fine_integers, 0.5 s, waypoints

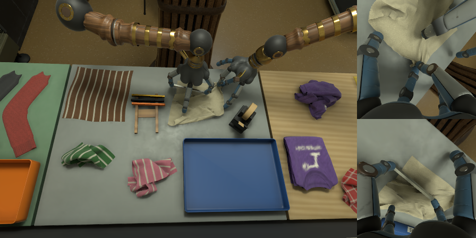R 424 -18 37, 1 0 -100, 22 98 0, 144, tips 0 -84 179, 116 0 177, 0 80 179, -119 0 176. L 391 144 28, 0 -45 -89, 7 -89 45, 0, tips 0 11 182, 116 0 177, -2 -4 181, -115 0 177. Base. Camera 890 -125 800, -37 7 -93, 1 100 7
42411,-1808,3662,3464,31175,24,14431,0,-8360,17926,11586,-29,17674,5,8031,17889,-11859,13,17630,39126,14408,2840,26766,990,-166,0,0,1092,18218,11597,-1,17713,-171,-412,18102,-11509,1,17718,0,0,0

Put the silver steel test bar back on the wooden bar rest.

50414,-15145,5254,1434,31329,45,12944,0,-6870,17912,11585,-28,17671,5,5845,17786,-11820,13,17649,39125,14360,2847,26764,988,-166,0,0,-2133,16098,11559,-1,17730,-31,3633,15260,-11550,1,17751,5,-2,-2
